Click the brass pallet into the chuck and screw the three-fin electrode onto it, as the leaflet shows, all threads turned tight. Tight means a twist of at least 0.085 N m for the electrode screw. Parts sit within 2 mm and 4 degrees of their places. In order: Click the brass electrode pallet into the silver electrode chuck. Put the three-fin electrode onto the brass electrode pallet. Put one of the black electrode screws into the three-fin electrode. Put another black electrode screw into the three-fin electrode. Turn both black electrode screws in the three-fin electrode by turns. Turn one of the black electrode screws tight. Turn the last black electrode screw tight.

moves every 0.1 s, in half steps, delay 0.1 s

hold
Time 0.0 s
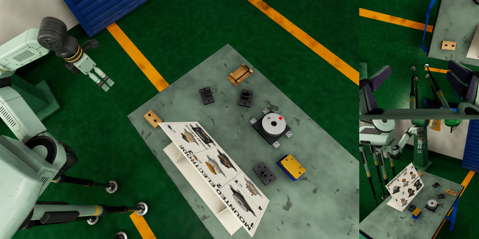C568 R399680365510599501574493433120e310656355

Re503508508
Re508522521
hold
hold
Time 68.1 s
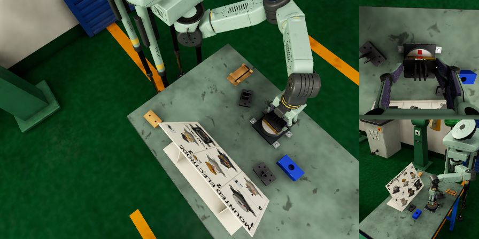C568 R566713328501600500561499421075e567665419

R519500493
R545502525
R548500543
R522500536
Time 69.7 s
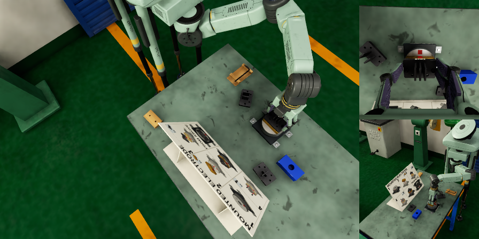C568 R565713328501600500561499421075e567665419

R519500493
R544500523
R537502528
R515502516
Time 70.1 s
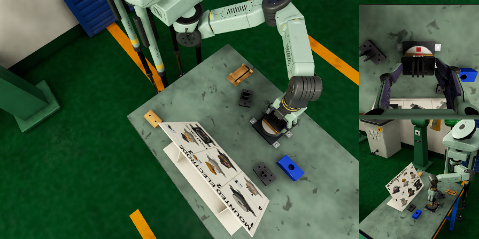C568 R566712327499600500560501420076e567666416

hold
hold
R499500501
hold
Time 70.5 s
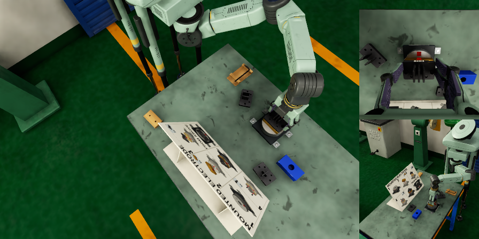C568 R568712330500600500560500420074e567666419

hold
R500500506
R498500509
R483500498
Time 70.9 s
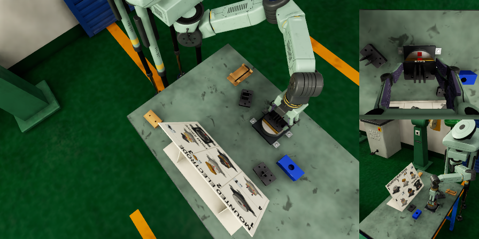C568 R568712330500600500560500420075e567666419

R467500483
R467498471
R489498471
R520500496
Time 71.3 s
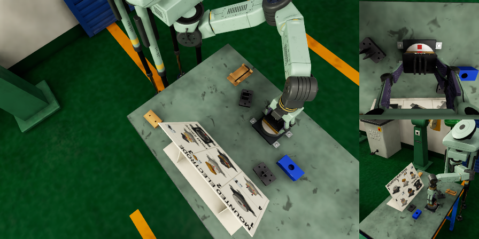C568 R564712326500600500560500420074e566665416

R542502525
R542502537
R517502532
R478502504
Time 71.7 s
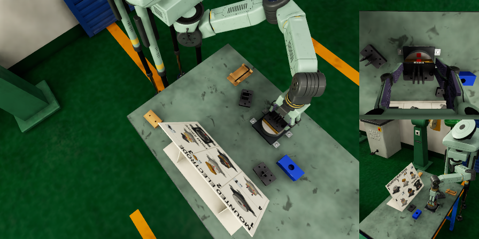C568 R570712331499600500560500420075e567666419

R458500478
R460498464
R478498464
R518500495
